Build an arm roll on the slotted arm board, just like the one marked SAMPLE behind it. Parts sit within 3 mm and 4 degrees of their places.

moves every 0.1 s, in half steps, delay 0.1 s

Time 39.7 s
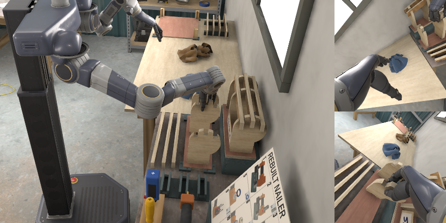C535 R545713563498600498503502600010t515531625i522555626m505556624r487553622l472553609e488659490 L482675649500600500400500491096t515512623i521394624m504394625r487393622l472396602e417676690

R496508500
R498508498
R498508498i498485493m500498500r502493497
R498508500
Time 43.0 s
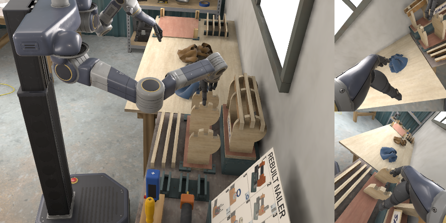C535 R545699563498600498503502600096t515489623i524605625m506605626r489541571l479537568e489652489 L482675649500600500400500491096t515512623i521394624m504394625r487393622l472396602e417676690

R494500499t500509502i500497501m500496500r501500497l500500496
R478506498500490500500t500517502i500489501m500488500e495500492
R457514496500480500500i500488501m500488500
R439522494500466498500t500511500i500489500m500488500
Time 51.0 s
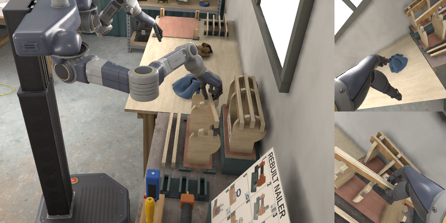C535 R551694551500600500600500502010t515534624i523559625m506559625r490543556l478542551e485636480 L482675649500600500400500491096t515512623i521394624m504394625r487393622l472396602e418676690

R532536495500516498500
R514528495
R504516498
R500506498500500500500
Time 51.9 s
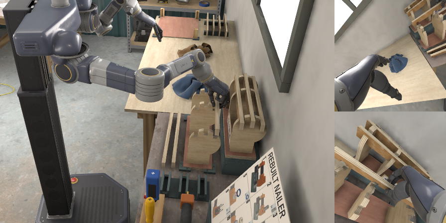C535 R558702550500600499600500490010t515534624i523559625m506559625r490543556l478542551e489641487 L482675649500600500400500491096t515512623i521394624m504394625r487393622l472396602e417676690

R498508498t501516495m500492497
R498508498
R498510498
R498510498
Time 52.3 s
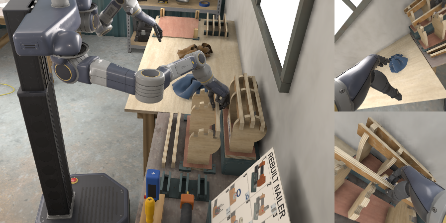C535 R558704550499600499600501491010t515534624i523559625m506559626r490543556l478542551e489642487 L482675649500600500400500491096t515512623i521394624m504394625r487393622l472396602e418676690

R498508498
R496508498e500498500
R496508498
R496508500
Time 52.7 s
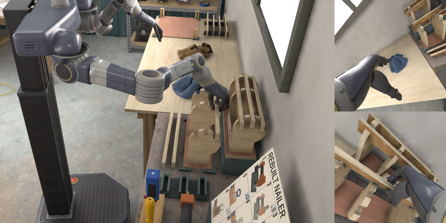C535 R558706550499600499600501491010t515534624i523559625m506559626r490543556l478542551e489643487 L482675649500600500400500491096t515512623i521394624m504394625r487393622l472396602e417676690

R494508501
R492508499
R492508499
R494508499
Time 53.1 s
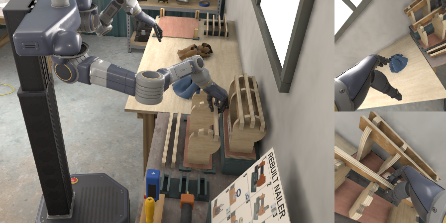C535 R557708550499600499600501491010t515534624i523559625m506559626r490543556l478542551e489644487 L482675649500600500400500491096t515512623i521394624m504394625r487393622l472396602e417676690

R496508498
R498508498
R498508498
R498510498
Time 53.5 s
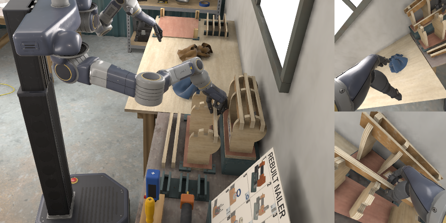C535 R557711550499600499600501491010t515534624i523559625m506559626r490543556l478542551e489645487 L482675649500600500400500491096t515512623i521394624m504394625r487393622l472396602e417676690

R500510498
R500508500
R498508500
R498508498
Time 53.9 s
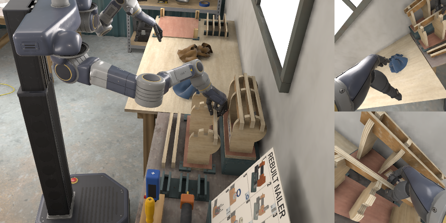C535 R557713550498600499600501491010t515534624i523559625m506559626r490543556l478542551e489647487 L482675649500600500400500491096t515512623i521394624m504394625r487393622l472396602e417676690

R498504498
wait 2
Rt500510497i499495498m500495498
R498502498t500502500i500499500m500499500
R498500498t500499500i500501500m500501500
Rt500498500i500503500m500503500
R498496498t500497500i500504500m500504500
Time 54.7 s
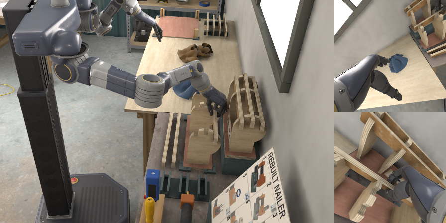C535 R557713550499600499600501491013t515532625i523560625m506560626r490543556l478542551e489647487 L482675649500600500400500491096t515512623i521394624m504394625r487393622l472396602e417676690

R496490498t500494500i500506500m500507500r500499501l500499501
R494470499m500505500r500499502e500484498
R486454499t501497499r500498506l501498505e499470494
R454454502r500499504l501499503e492470483
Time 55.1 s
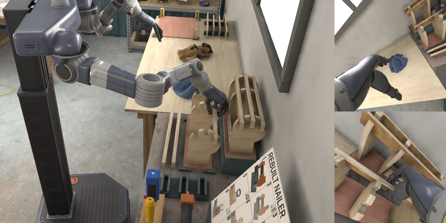C535 R557711551499600500600501491024t514527625i523566625m506566626r490542557l478541552e489645487 L482675649500600500400500491096t515512623i521394624m504394625r487393622l472396602e417676690

R418468506r500497504l501499506e488480475
R402498507r500498503e488496475
R400530507502502500500r500499503l500499504e490510481
R406554507e495524492 Le504500500
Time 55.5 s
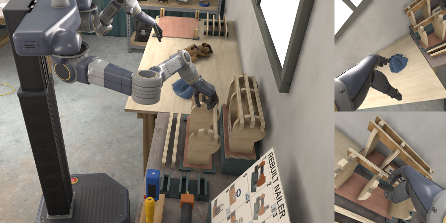C535 R542705552499600500600501491025t515527624i523567625m506567626r490539562l479539558e486641482 L482675649500600500400500491096t515512623i521394624m504394625r487393622l472396602e417676690

R416570508500502500500r500500502e500536502
R430582507r500501502e501550506
R442590505e501554512
R462598502e499558514
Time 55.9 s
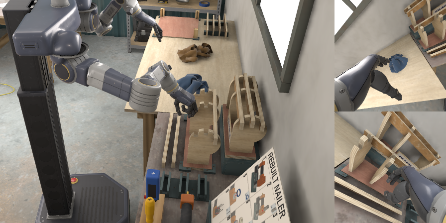C535 R524720554500600500599500490025t515527624i523567625m506567626r490539565l478539560e485649481 L482675649500600500400500491096t515512623i521394624m504394625r487393622l472396602e418676690

R478600500e498558516
R490576501
R498546500
R500520498
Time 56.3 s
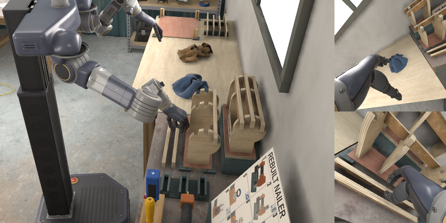C535 R518740555499600500599501490025t515526624i523567625m506567626r490540566l478539560e485660484 L482675649500600500400500491096t515512623i521394624m504394625r487393622l472396602e418676690

R498506498
hold
hold
hold
hold
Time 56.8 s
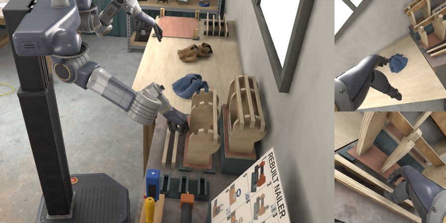C535 R518743555499600500599501490025t515526624i523567625m506567626r490540566l478539560e485662484 L482675649500600500400500491096t515512623i521394624m504394625r487393622l472396602e418676690

R500496498
hold
hold
hold
R500518498t500503501i500496501m500494500
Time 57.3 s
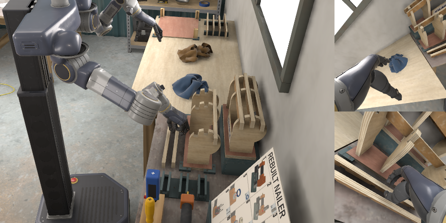C535 R518743555500600500599500490025t515526624i523567625m506567626r490540566l478539560e485662484 L482675649500600500400500491096t515512623i521394624m504394625r487393622l472396602e418676690

R502536498
R500530498t500504500i500495500m500494499
R498514498t500505500i500493500m500494500e501506506
Rt500505500i500493500m500495500e502498504
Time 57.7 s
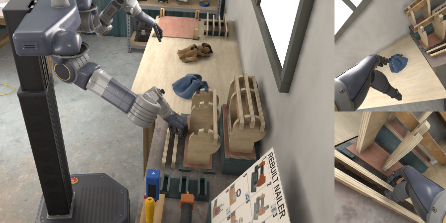C535 R519748554499600500599501490017t515530625i523562626m506560625r490540566l478539560e484666485 L482675649500600500400500491096t515512623i521394624m504394625r487393622l472396602e418676690

Rt499500500i500494500m500495500
Rt500502499i500496499m500498499
Rt500509497i499496498m500496498r500500499l501500499
Rt501516495i499494497m500495497r500500497l501501497
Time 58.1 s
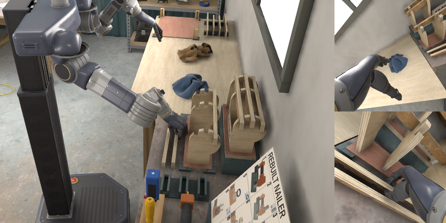C535 R519749554500600500599500490013t515529625i524557626m506557626r490540566l478539560e484665485 L482675649500600500400500491096t515512623i521394624m504394625r487393622l472396602e418676690

R498496500t502520494i498492497m499493496
R498486500t502518494r500500497l501500497
R498472498t502517495r500500497l500500498
R500460498r500500497l500500498
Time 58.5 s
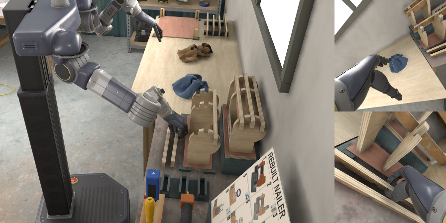C535 R519747554499600500599501490010t515532624i523557626m506557625r490540562l479539556e484665485 L482675649500600500400500491096t515512623i521394624m504394625r487393622l472396602e418676690

R498454500m500492497r500500497l500500498e505472493
R498460498e506474495
R498474498t501516495r500501497l500501498e504482500
R500486498e500496500
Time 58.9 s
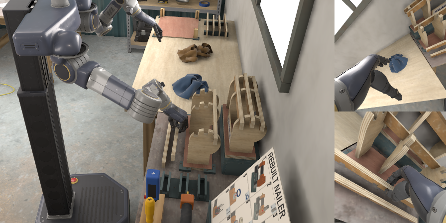C535 R519738554500600500599500490010t515532624i523557626m506557626r491540559l479539554e485660483 L482675649500600500400500491096t515512623i521394624m504394625r487393622l472396602e418676690

hold
Rr499501499l500501498
hold
hold
Rr500501499
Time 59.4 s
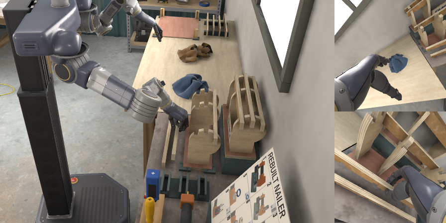C535 R519737554500600500599500490010t515532624i523557626m506557626r490542557l478541551e485659483 L482675649500600500400500491096t515512623i521394624m504394625r487393622l472396602e418676690

R500488500
R504468498500500498500
R512444497e503466492
R520424498e505450491
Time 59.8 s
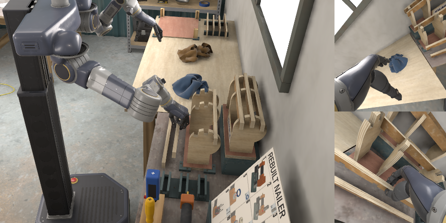C535 R520733554500600500599500490010t515532624i523557626m506557626r490542556l478541551e485658483 L482675649500600500400500491096t515512623i521394624m504394625r487393622l472396602e418676690

R526412498500498498500e503444492
R528408497e499448488
R530408495e499450492
R532410495500500498500e498452496
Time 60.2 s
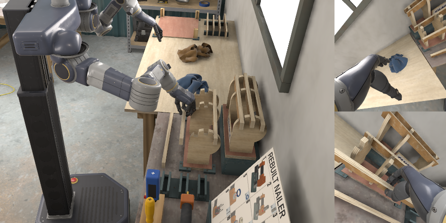C535 R526713554501600500600499491010t515532624i523557626m506557626r490542556l478541551e485646480 L482675649500600500400500491096t515512623i521394624m504394625r487393622l472396602e417676690

R538414494e498456500
R544420494500498498500e496458498
R538452494
R524502498
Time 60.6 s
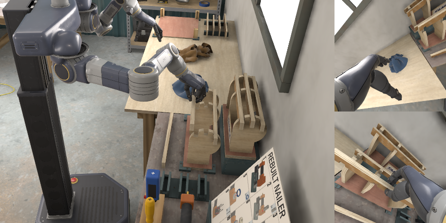C535 R535696553503600499600497491010t515532624i523557626m506557626r490542556l478541551e485636480 L482675649500600500400500491096t515512623i521394624m504394625r487393622l472396602e418676690

R510526499
R502524498
R500510498
hold
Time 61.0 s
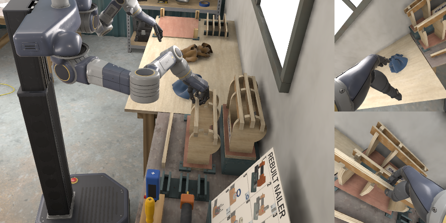C535 R538700552502600499600498491010t515532624i523557626m506557626r490542556l478541551e485638480 L482675649500600500400500491096t515512623i521394624m504394625r487393622l472396602e418676690

hold
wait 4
R496500498
hold
hold
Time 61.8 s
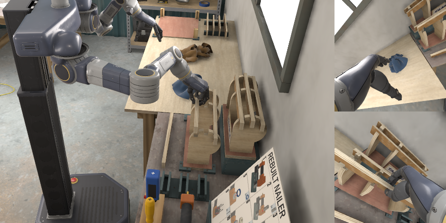C535 R537700553503600500600497491010t515532624i523557626m506557626r490542556l478541551e485638480 L482675649500600500400500491096t515512623i521394624m504394625r487393622l472396602e418676690

hold
R498500498
R498504498
R498508498
R498510498
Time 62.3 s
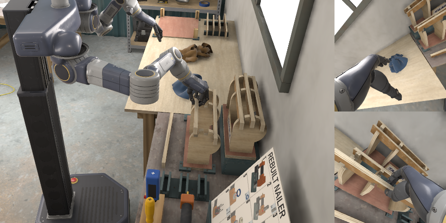C535 R537701552502600500600498491010t515532624i523557626m506557626r490542556l478541551e485639480 L482675649500600500400500491096t515512623i521394624m504394625r487393622l472396602e418676690

R498510500
R498508500
R498508498
R498508498e503496506
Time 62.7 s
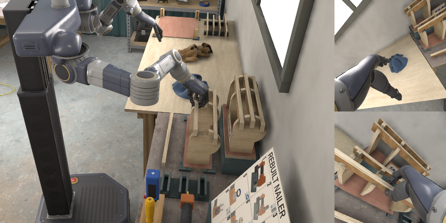C535 R537704553503600500600497491010t515532624i523557626m506557626r490542556l478541551e485640480 L482675649500600500400500491096t515512623i521394624m504394625r487393622l472396602e418676690

R498508498e502500504
R498508498e503506506
R500510498500502500500
R502508498
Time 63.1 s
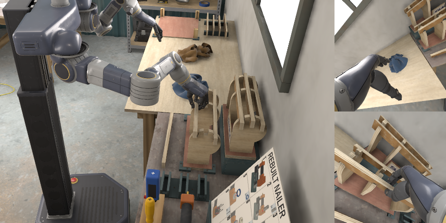C535 R537706552502600499600497491010t515532624i523557626m506557626r490542556l478541551e485641481 L482675649500600500400500491096t515512623i521394624m504394625r487393622l472396602e417676690

R502506498
R502508500
R502510500
R502508498
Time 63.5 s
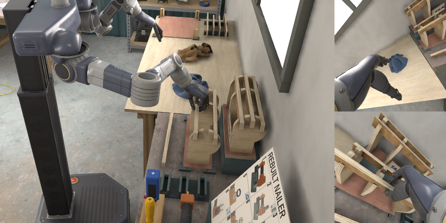C535 R538708552502600499600498491010t515532624i523557626m506557626r490542556l478541551e486642481 L482675649500600500400500491096t515512623i521394624m504394625r487393622l472396602e417676690

R500508498
R498508498
R496508498
R496508498
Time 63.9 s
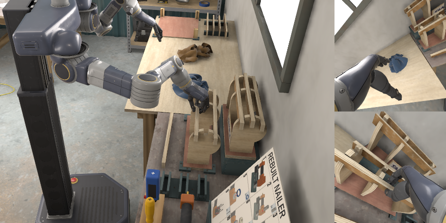C535 R539710552502600499600498491010t515532624i523557626m506557626r490542556l478541551e486644481 L482675649500600500400500491096t515512623i521394624m504394625r487393622l472396602e417676690

R496510500
R498510500
R498508498m500491495r500501500l500501500
R496508498
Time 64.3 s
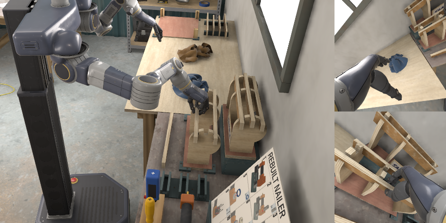C535 R539712552503600499600497491010t515532624i523557626m506557626r490542556l478541551e486645481 L482675649500600500400500491096t515512623i521394624m504394625r487393622l472396602e417676690

hold
R500500498500500500500
R498498498
R498500498
hold
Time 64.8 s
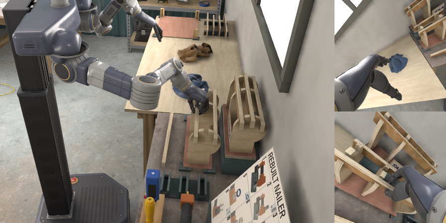C535 R539712552503600499600497491010t515532624i523557626m507557625r490543556l478542551e486645481 L482675649500600500400500491096t515512623i521394624m504394625r487393622l472396602e417676690

hold
hold
R496498500500500502500t501514496i499492497m499492497
Rt500506499i500496499m499497499
Rt500499500i500501500m500500499
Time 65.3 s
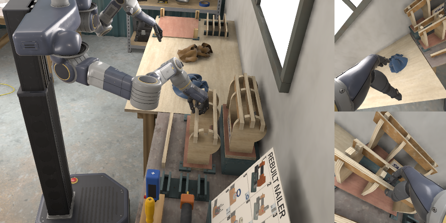C535 R538712552502600499600498490010t515532624i524557626m507557625r490543556l478542551e486645481 L482675649500600500400500491096t515512623i521394624m504394625r487393622l472396602e417676690

R498496498t500498500i499502500m500502500
R498494498t500497500i499503500m501503500
R498490498t500496500i500504500m500503500
R494474499t500495500i500508500m500507500r500499502l500499501
R486460499t500498500r500500504l501497503
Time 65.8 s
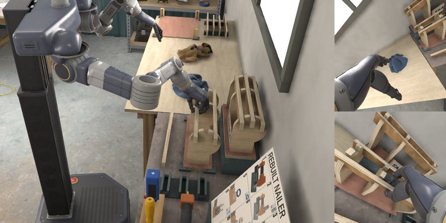C535 R538711552502600499600498491018t515528625i523561626m507561625r490543556l478542551e486645481 L482675649500600500400500491096t515512623i521394624m504394625r487393622l472396602e417676690

R456462502m499504500r500499505l501498506e495476490
R424476503i500501500r500499503l501499504e495484492
R412506502500502502500r500497504l500500502e495502492
R414538504r500498504l500500502e500524504
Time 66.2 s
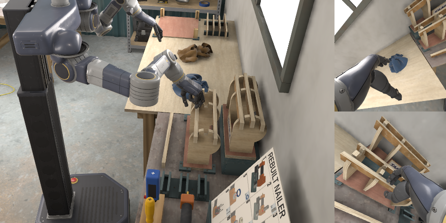C535 R529704553502600499600498491026t515526625i523567626m506566625r490542561l479540556e485641479 L482675649499600500400499491096t515512623i521394624m504394625r487393622l472396602e417676689

R424562503e503538506
R436574502500502502500r500500502e505540510
R450584501l500500502
R466590499500500502500
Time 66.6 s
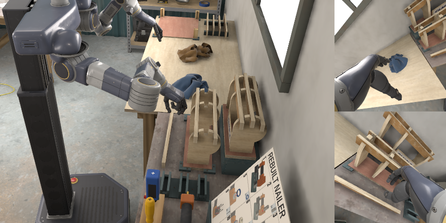C535 R512716554501600500599499489026t515526625i523567626m506566625r490540565l478540558e485647480 L482675649500600500400500491096t515512623i521394624m504394625r487393622l472396602e417676690

R484594498e497552510
R498592496e497544514
R502570496
R502542498
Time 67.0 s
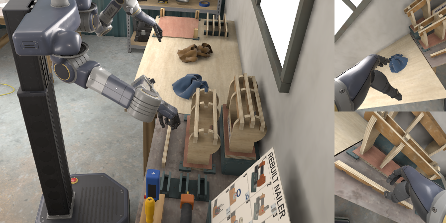C535 R508737554500600500599500489026t515526625i523567626m506566625r490540565l478540559e485659483 L482675649500600500400500491096t515512623i521394624m504394625r487393622l472396602e418676690

R500518498
R498504498
hold
hold
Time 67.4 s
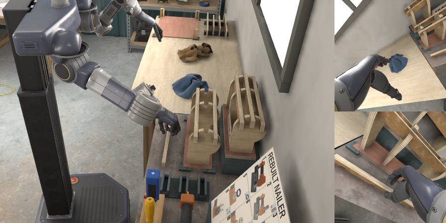C535 R509743554500600500599500489026t515526625i523567626m506566625r490540565l478540559e484663484 L482675649500600500400500491096t515512623i521394624m504394625r487393622l472396602e417676690

R500522498t500506500i501493500m500495500
R500542498
R498534498t500506500i500492499m500495500e499516510
R498516498t500505500i500492499m500495500
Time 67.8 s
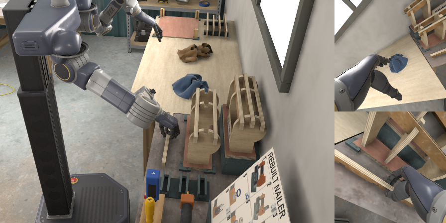C535 R509749554500600500599500489016t515531625i524561626m506562625r490540565l478540559e483666484 L482675649500600500400500491096t515512623i521394624m504394625r487393622l472396602e417676690

Rt500503500i500495500m500495500
Rt500500499i500499500m500495500
Rt500506498i499496498m500498499
Rt501513496i498494497m500497497r500501498l501500498
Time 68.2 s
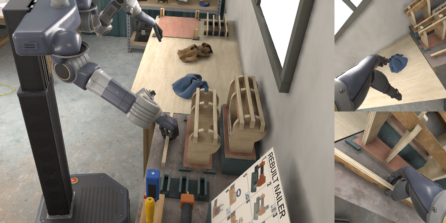C535 R509750554500600500599500489013t515531625i524558626m506558626r490540565l478540559e483666485 L482675649500600500400500491096t515512623i521394624m504394625r487393622l472396602e417676690

Rt502519494i498492497m500495496r500500497
R498496498t502519494i498491497m499494497r500500497l501500497
R498486498t502517495m499493497r500500497
R500472500r500500497l500500498
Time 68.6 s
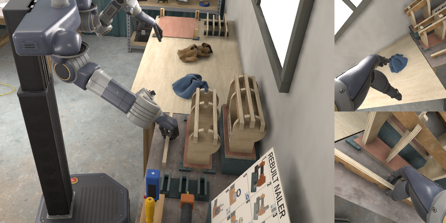C535 R508749554500600500599500489010t515534624i524558626m506559625r490540563l479540557e483666485 L482675649500600500400500491096t515512623i521394624m504394625r487393622l472396602e417676690

R500460500r500500497l500500498
R498454498r500500497l500501498e505472493
R498460498
R498474500r500501498l500501498
